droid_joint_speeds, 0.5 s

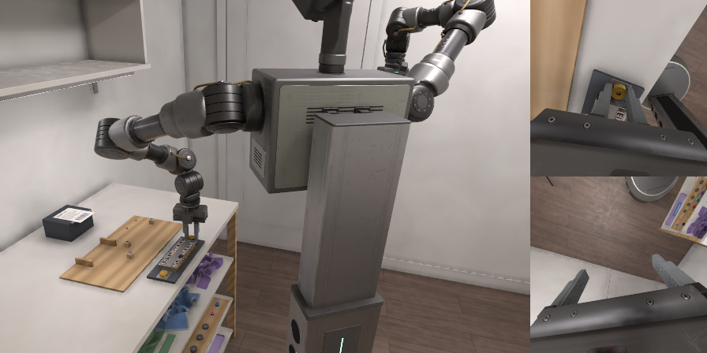R joints -18 135 23 113 -70 38 136, 419 -447 491, 0 0 -100, 0 100 0, 110. L joints 62 50 -105 112 -60 -30 -55, 354 321 29, 0 0 -100, -38 -93 0, 24. Torso joints 867. Base. Camera -763 423 742, 87 -29 -39, -29 -95 4

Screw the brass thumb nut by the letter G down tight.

[0.00, 0.00, 0.00, 0.00, 0.00, 0.00, 0.00, 0.00, 0.08, -0.02, -0.13, 0.00, 0.07, 0.02, -1.22, 0.65, 0.001, 0.000, 0.000, 0.000]
